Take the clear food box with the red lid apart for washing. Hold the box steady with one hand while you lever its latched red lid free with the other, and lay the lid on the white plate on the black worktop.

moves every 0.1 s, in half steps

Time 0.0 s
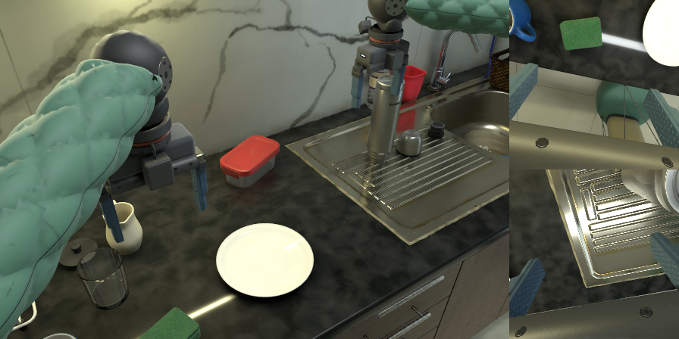C535 R568610472500600500586500551110e693571456 L466599360500600500586500551110e451563236

R503498499 L503496499
R498500499500502500500 L504500506502502501500
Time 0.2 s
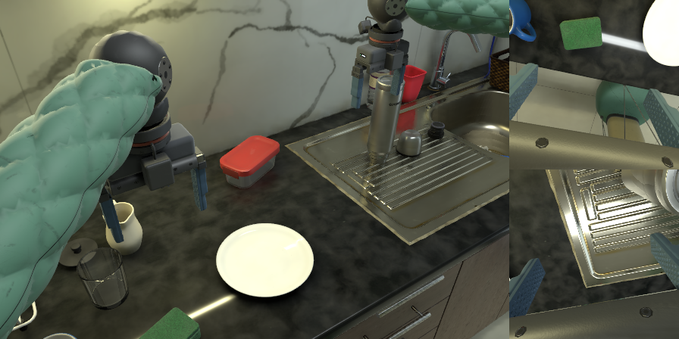C535 R568610472500600500586500551110e693571456 L466599360500600500586500551110e451563236

R492502499500506500500 L506506516504506500500
R476506500500510500500 L508516536511512500500
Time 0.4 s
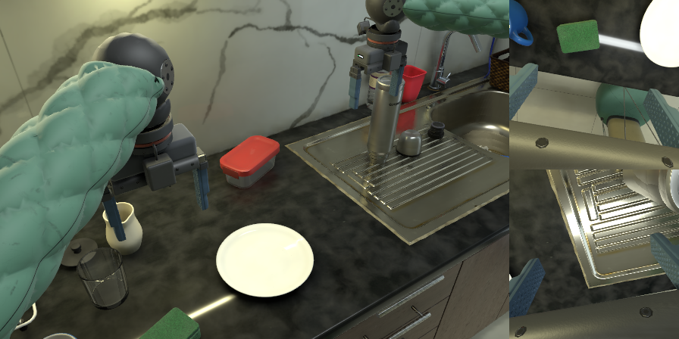C535 R567611471500600500588500548110e692571456 L467600362500600502588499548110e451563236

R460512502500518500500 L508526561518518499500
R443520500500524500500 L509538578521524498500
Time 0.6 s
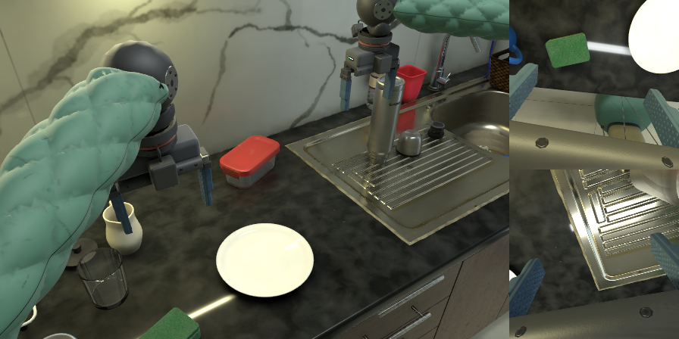C535 R563612472501600500590500544110e688572456 L467603367501600507590496544110e450564239

R432524500502528501500 L512542586525528498500
R426524499502532501500 L514544592527530499500e493510554
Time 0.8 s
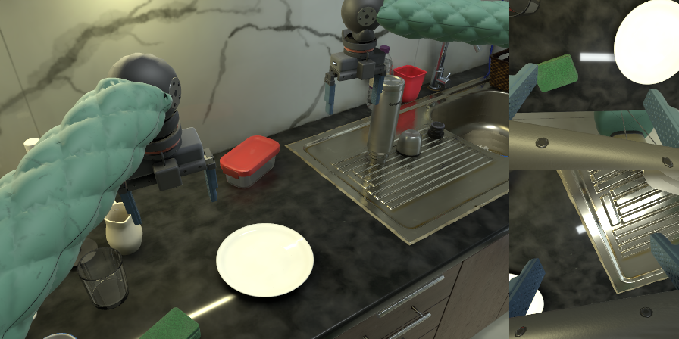C535 R553616472501600500595499532110e680573456 L468609379503598517595492531110e449565243

R428522500499532502500 L514542590527528499500e494510552
R426522499499532502500 L517542593527528499500e494514561
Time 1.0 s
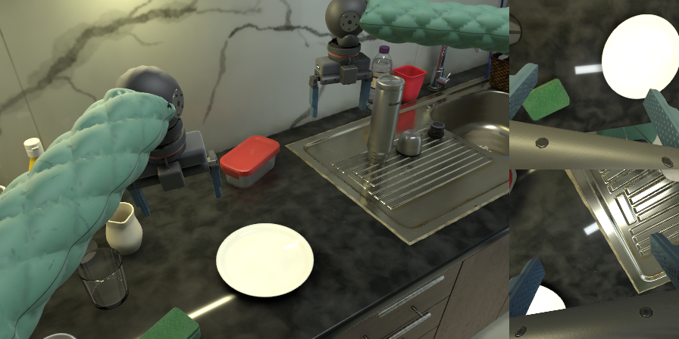C535 R547618472501600500597499523110e673574455 L468613386505597523597490523110e449566248

R426526499502532501500 L515542592527528499500
R423524500502532501500e406510484 L515542594527530499500
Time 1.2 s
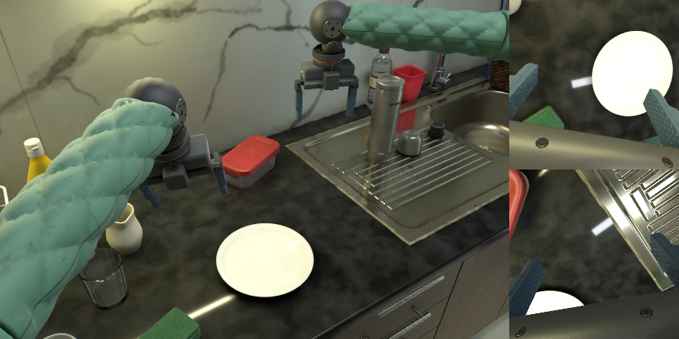C535 R537622472501600500600499509110e665575454 L470619399509594533599487509110e448568253

R425524501502532501500 L514542592529530500500
R426522499502532501500 L516540591529530498500e498530563
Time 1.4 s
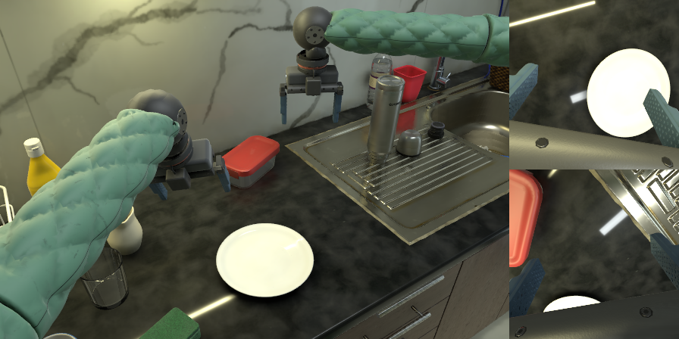C535 R529625472501600500600499497110e656575453 L471624408513590541599487497110e448571258

R426524499501532503500 L516538591528528497500
R426524499501532503500 L516540591527528499500
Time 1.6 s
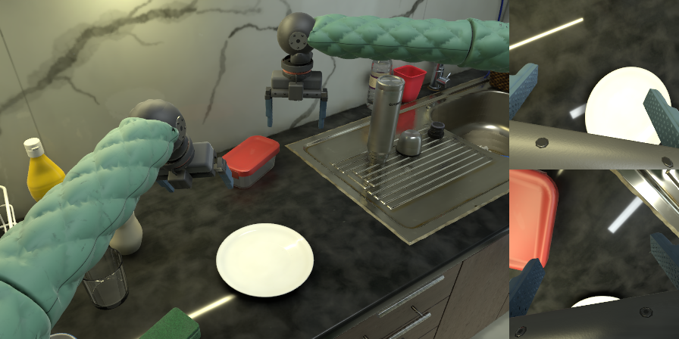C535 R523626472500600500599500488110e648576451 L472627415518587546598486488110e448573264

R427526502500532500500 L516542591527528499500
R425526501500532500500 L516542591527530499500
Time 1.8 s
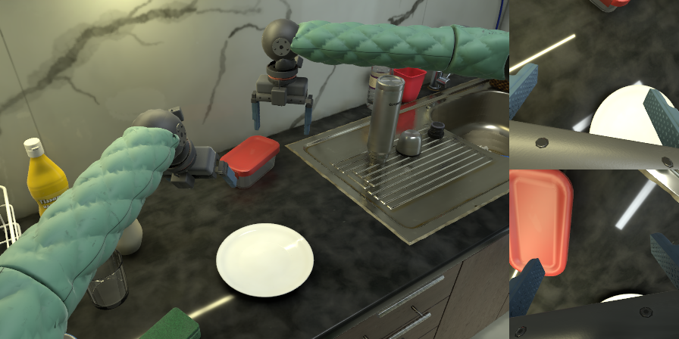C535 R514630472501600500597499476110e639578448 L473632425523582552596487477110e448578270

R426526499502532501500 L515540588527528499500e509552577
R428526498501532503500 L517540589529528500500e513560578
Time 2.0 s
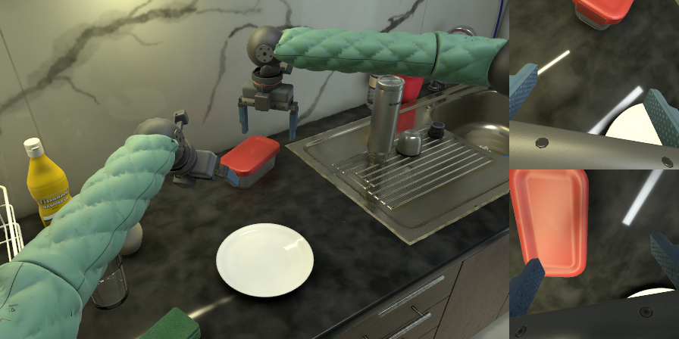C535 R504634472501600500593499463110e631580444 L474638437531576557593490464110e448582277

R428526498501532503500 L517538589529528498500e518572587
R434526501502530501500 L516540586527528499500e522578587
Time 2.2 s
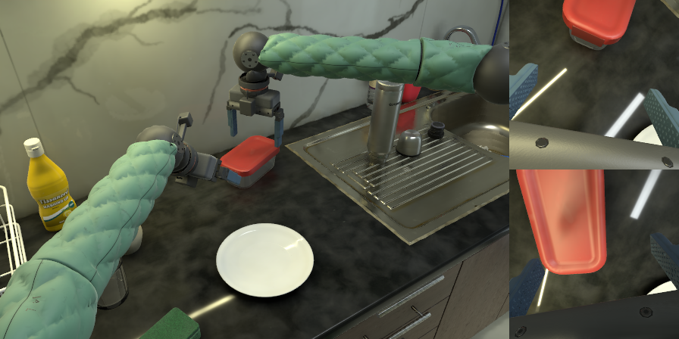C535 R497637472500600499588500452110e623581440 L476642446538570561588494453110e450588284

R441526500502524501500 L515536579525526498500
R459520499502518501500 L513526563521520498500
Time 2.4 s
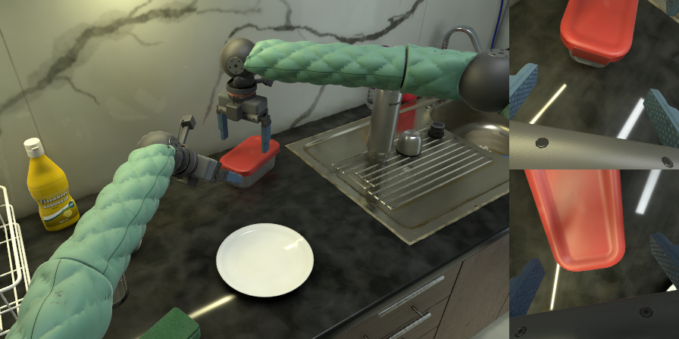C535 R490640472500600500583500445110e614583435 L477646454544565563583497445110e452595291

R477510498502512501500 L511516540513514499500
R490500498502508501500 L508504521
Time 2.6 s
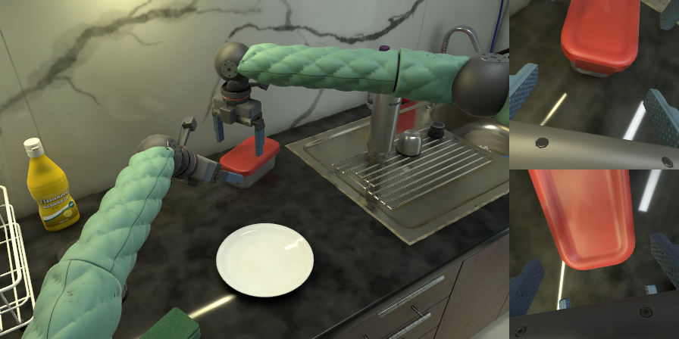C535 R488641473500600500581500442110e611584433 L477648458547562563581499441110e453600295

L506498507504502502500
R503496499 L502496501502500501500
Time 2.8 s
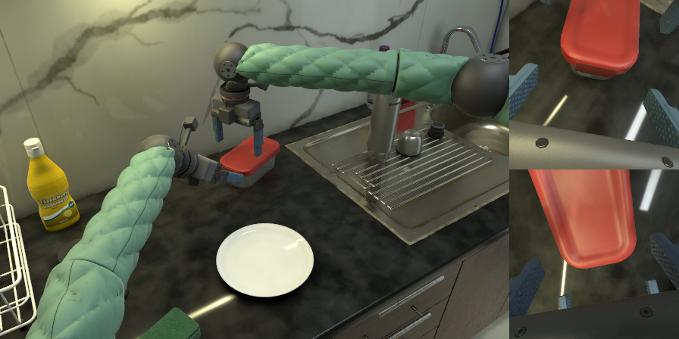C535 R488641472500600500581500441110e610584432 L477648458546562564581500441110e454601296

hold
L503498499
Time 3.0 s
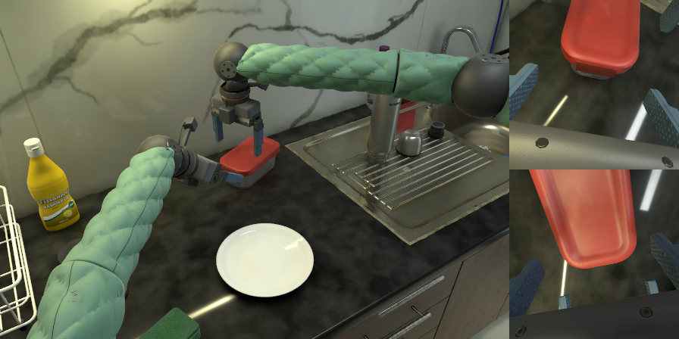C535 R488641472500600500581500441110e610584432 L477648458546562564581500441110e454601296

hold
L504498500
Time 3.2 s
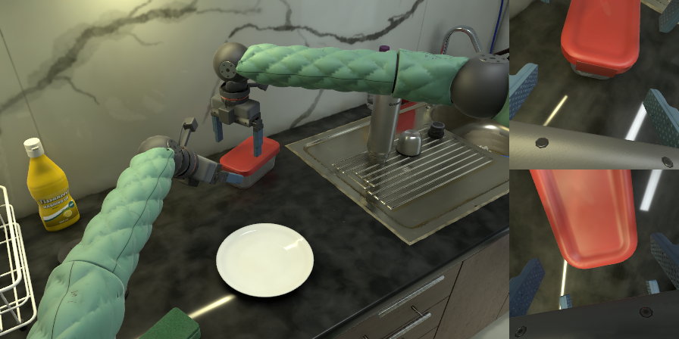C535 R488641473500600500581500441110e609584432 L477648458547562564581500441110e454601296

R503500497 L506502505
R503504497 L513510510
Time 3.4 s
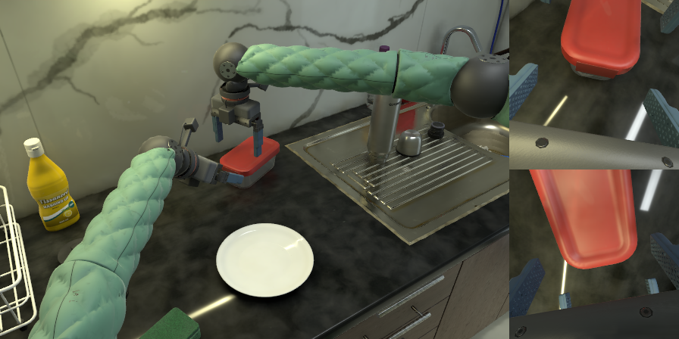C535 R488641472500600501581500441110e610584432 L478649459546562564581500441110e454602297

R505512498 L521526521
R504518500 L526540529e522532547
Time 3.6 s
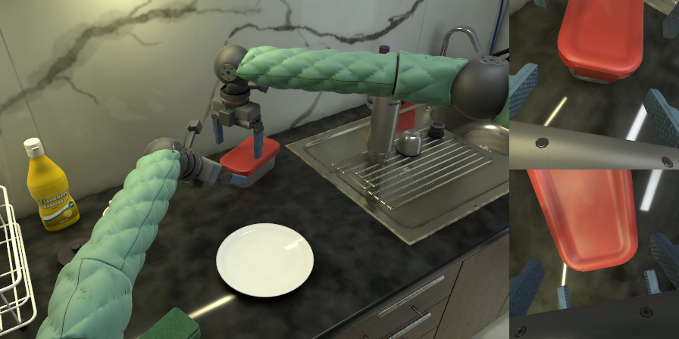C535 R488643472500600501581500441110e610585432 L480652461547562563581500441110e455603299

R504526500 L532550536e526532558
R505528498 L532548536
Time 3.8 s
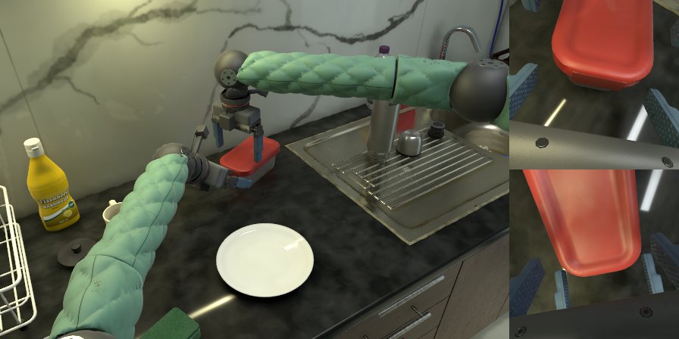C535 R488645473500600500581500441110e609586432 L482657464547562564581500441110e457605303

R506530496 L530538531
R505526498e469522477 L525524527
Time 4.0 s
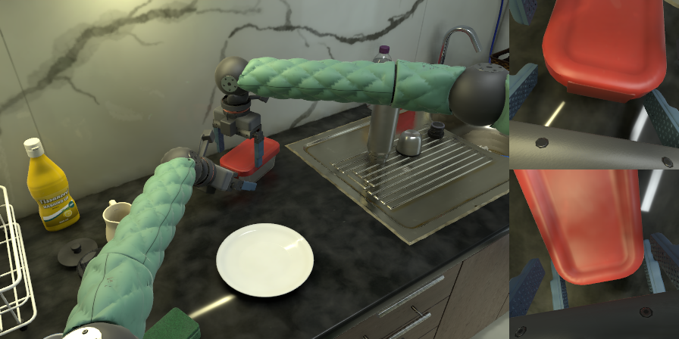C535 R488649473500600500581500441110e610588432 L485662468547562563581500441110e458608307

R503522497e467516476 L521510522
R503518497 L517502516500500500460
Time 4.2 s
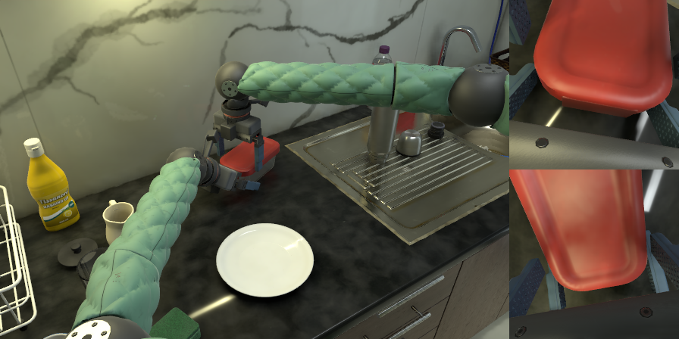C535 R488653472500600501581500441110e610588432 L487664471547562564581500441110e460609310

R505514498 L507498508500500500460
R503506497 L505494502500500500460
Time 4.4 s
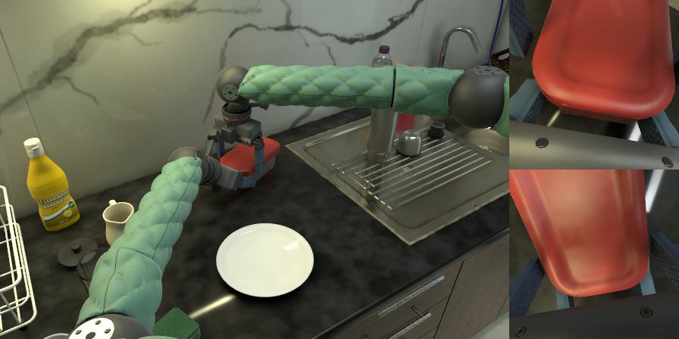C535 R488654472500600501581500441110e610590432 L488664472547562563581500441077e460609311

L503496499500500500460
R503498497 L504496500500500500490
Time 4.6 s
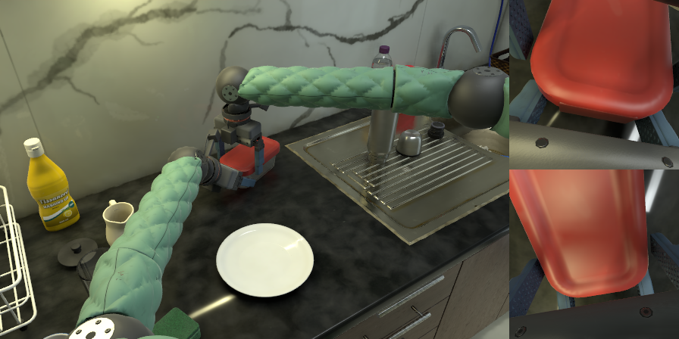C535 R488654472500600501581500441110e610590432 L488664472547561563581500441076e460609311

R504496500499500502460 L503496499500500500490
R504498500499500502460 L503496499500500500490
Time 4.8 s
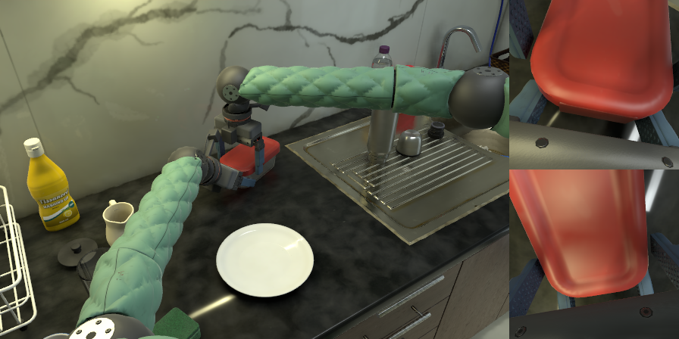C535 R488654473500600500581500441110e610590432 L488664472547561563581500441076e460609311

R503498499500500500460
R503498497500500500460
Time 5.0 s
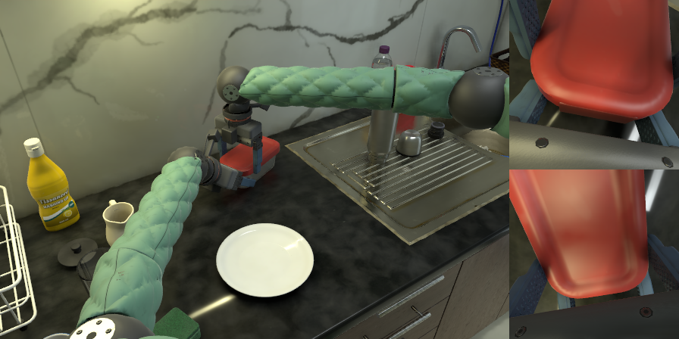C535 R488655473500600500581500441097e610590432 L488664472547561563581499441076e460609311

R503496497500500500490
R503496497500500500490
R503496497500500500490 L504496500
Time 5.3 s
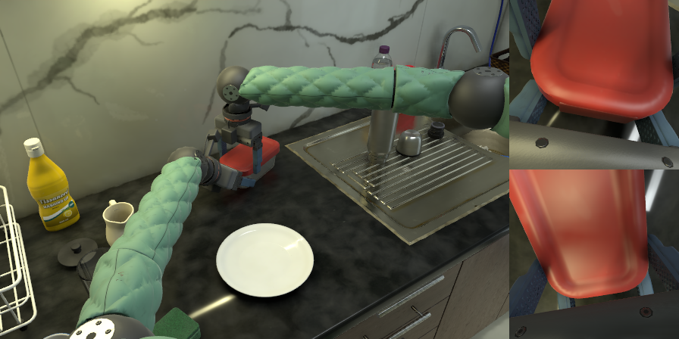C535 R488655473500600500581500441097e610590432 L488664472547561563580500441076e460609311

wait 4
R503494497497500501500 L503498499
R503490497495500502500
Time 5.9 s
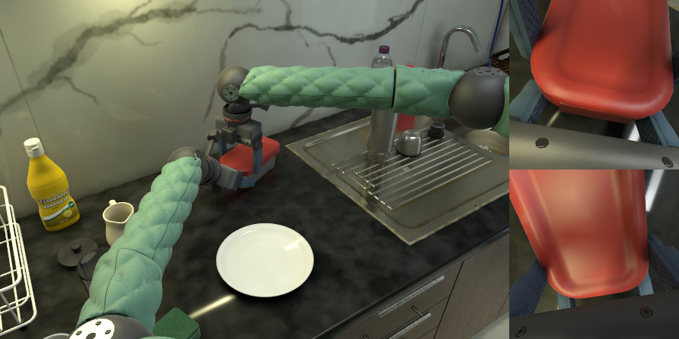C535 R488654472500600500581500441097e610590432 L488664472547561563581499441076e460609311

R503486497493500506500 L503502499
R503482497490500507500 L504504500
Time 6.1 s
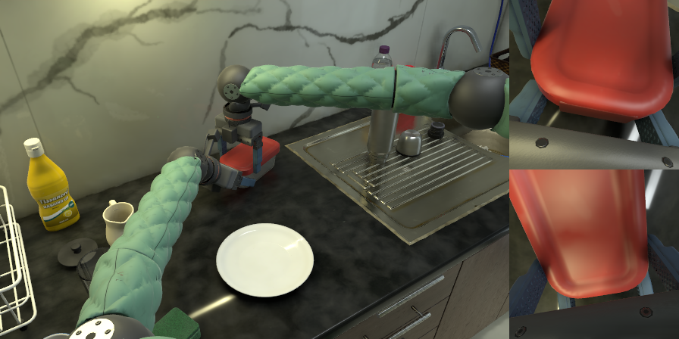C535 R488654473498600498581500441097e611590432 L488663472547561564580500441076e460609311

R503476497490500508500
R504476500490500508500 L503502499499500502500
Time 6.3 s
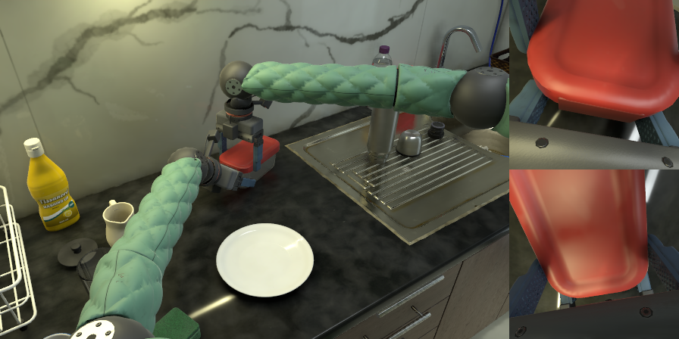C535 R488652472496600494581500441097e612590433 L488664472547561564581500441076e460610311

R504482500490500507500
R505480502494500504500
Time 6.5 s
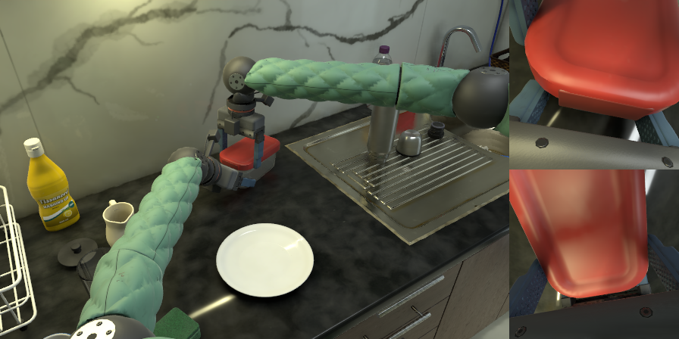C535 R488651472494599492581500441097e612591434 L488664472547561564581500441076e460610311

R506474505497500503500
R510472507 L503500499
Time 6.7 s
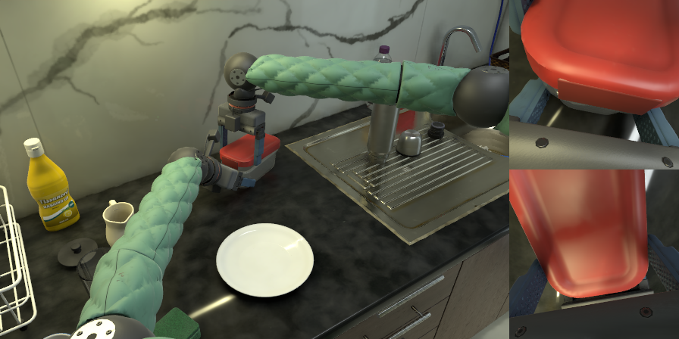C535 R488648473492599489581500441097e613590434 L488664472547561564581500441076e460610311

R510472507
R511472505 L503498499
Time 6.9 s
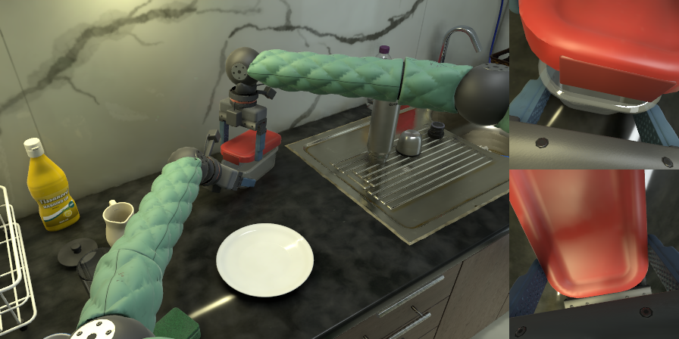C535 R489646474492599489581500441097e614589434 L488664472547561564581500441076e460610311

R507476503 L503496499
R507482503
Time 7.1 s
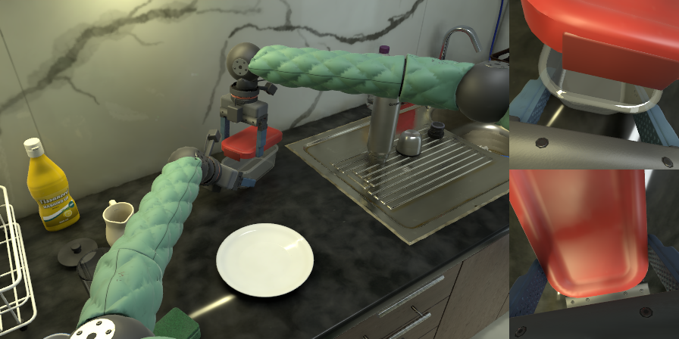C535 R490644474492599489581500441097e614588435 L488664472547561563581500441076e460610311

L503494499
hold
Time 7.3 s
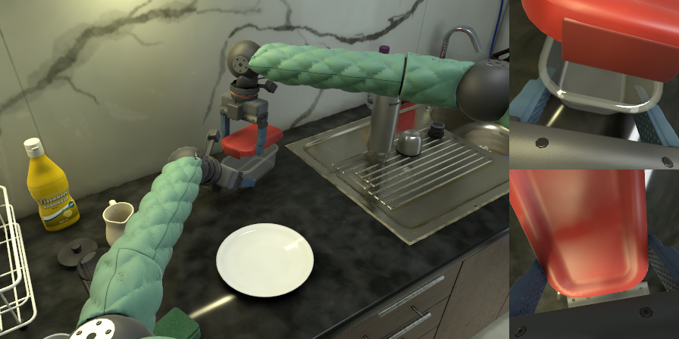C535 R490643475492599489581500441097e614588435 L488664472547562563581500441076e460609311

hold
hold
hold
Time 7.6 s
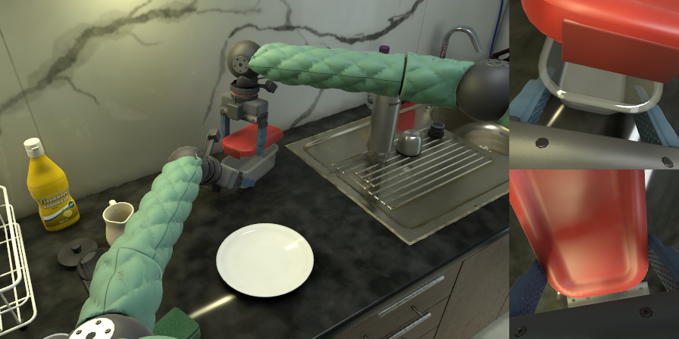C535 R490643475492599489581500441097e614588435 L488664472547562563581500441076e460609311

L505492498
L505490498
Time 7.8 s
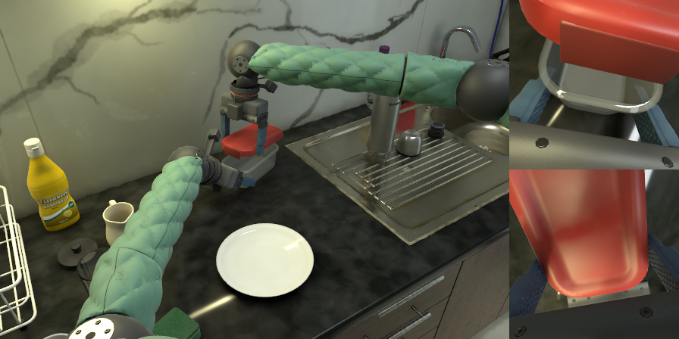C535 R490643475492599489581500441097e614588435 L488663472547562563581500441076e460609311

hold
hold
hold
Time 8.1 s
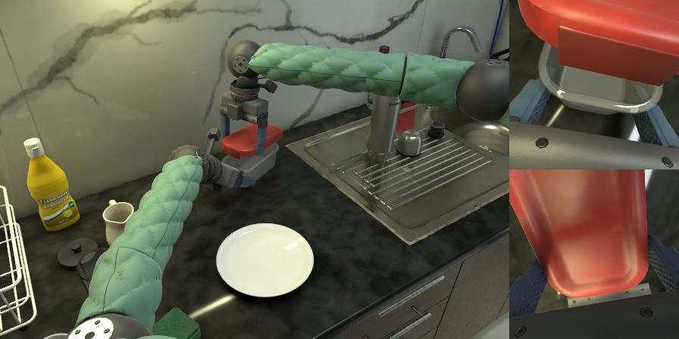C535 R490643475492599489581500441097e614588435 L488663472547562563581500441076e460609311

R513496491 L503496499500500500534
R526494481503500499500
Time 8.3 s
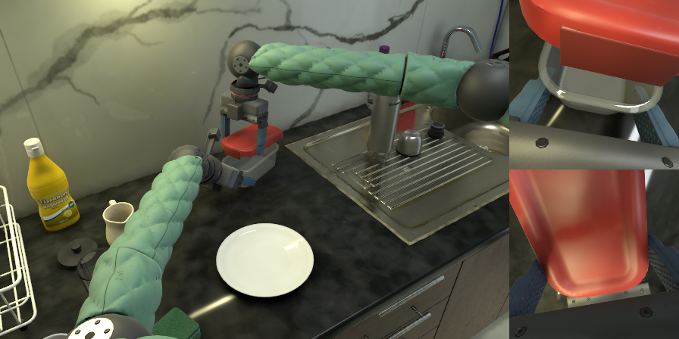C535 R490643475492599489581500441097e615588436 L488663472547562563581500441076e460609311

R550490468503500497500e541500521
R570486452506500496500
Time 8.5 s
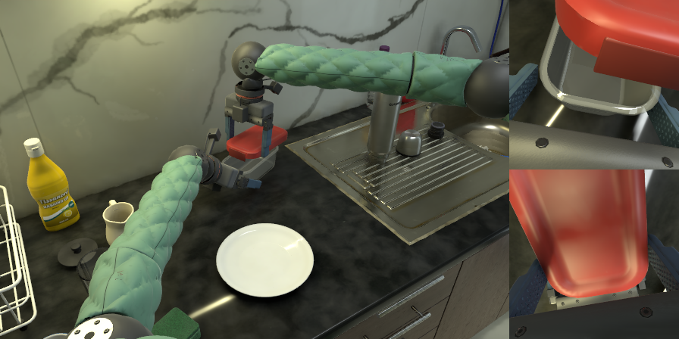C535 R495642471493599491581500441097e622587439 L488663472547562563581500441110e460609311

R579486437507500494500
R576492424505498494500 L503496497
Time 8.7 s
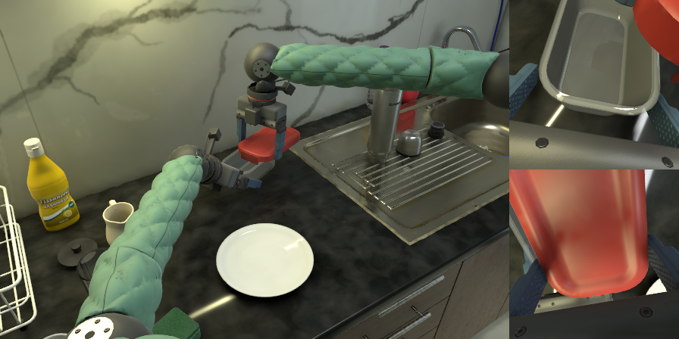C535 R503641465494600494581501441097e631586444 L488663472547562563581500441110e460609311

R563494410505498494500e546500519 L499492493
R544498402505500494500 L491484485e502502501
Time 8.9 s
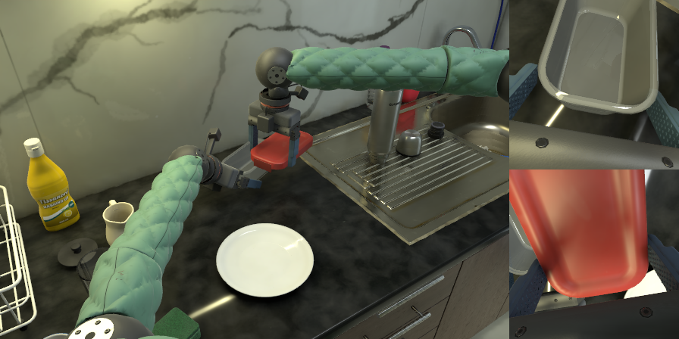C535 R509641457496600496581501442097e639585447 L488662471547562563581500441110e460609310

R522502394505500494500 L481470474e496494489
R503504392504500495500 L472454461e490488478
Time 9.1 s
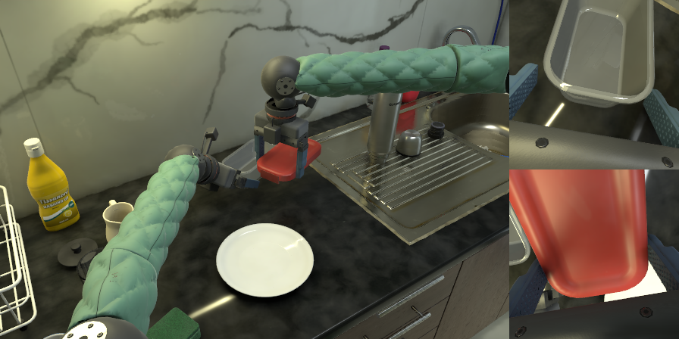C535 R512641446498600499581501442097e640583448 L486660469547562564581500441110e458607307

R483510391 L468448450e485486465
R473512395503500499500 L461440445e483484459
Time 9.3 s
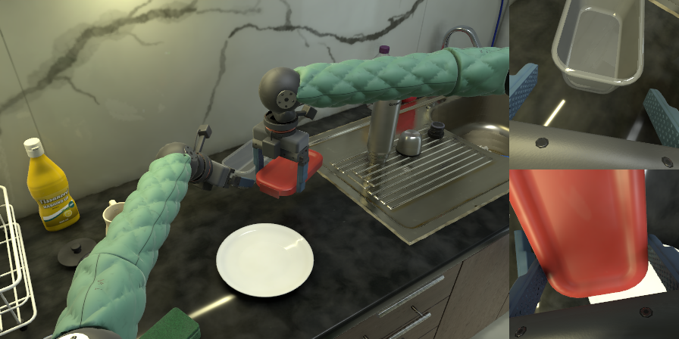C535 R511642435499600500581501442097e638584447 L482655464547562564581500441110e456604302

R469512398 L464444449e486484463
R467512397501500498500 L470452456
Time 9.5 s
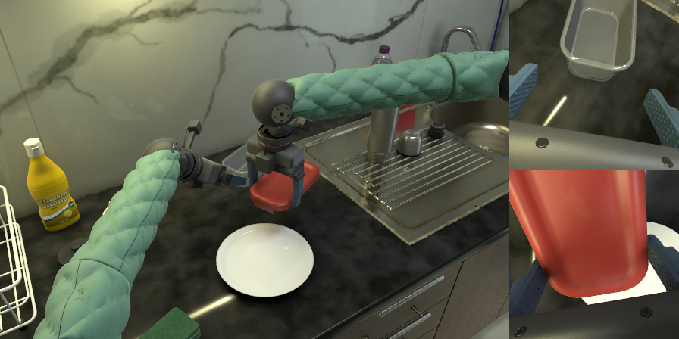C535 R507644425500600501581501441097e633584445 L478650458547562564581500441110e454602297

R465512397 L479462469
R466512399501500498500 L489476480
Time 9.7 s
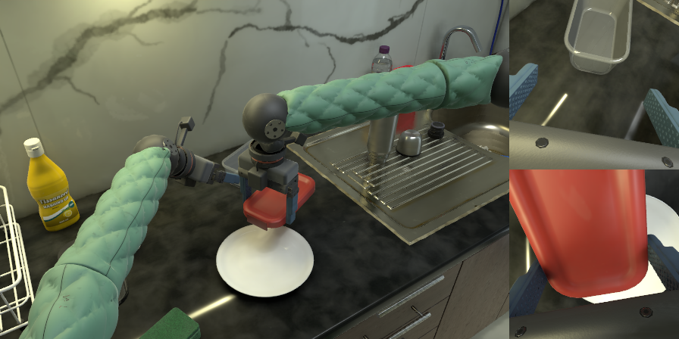C535 R504645414500600501581500441097e627586442 L476646455547562564581500441110e453600293

R469514398503498499500
R470514405 L503494497
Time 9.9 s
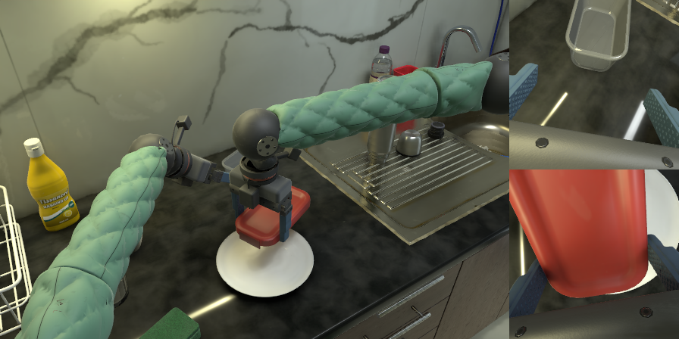C535 R501647406501600501581500442097e621587439 L475645454547562563581500441110e452599292

R476524426
R486534452
